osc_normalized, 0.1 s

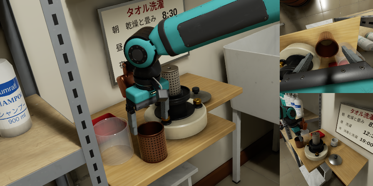R 634 230 111, 15 -1 -99, 8 100 0, 98. Camera 59 667 518, 74 -54 -40, -64 -75 -16

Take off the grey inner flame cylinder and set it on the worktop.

[0.036, -0.081, 0.114, 0.000, 0.000, 0.000, -0.79]
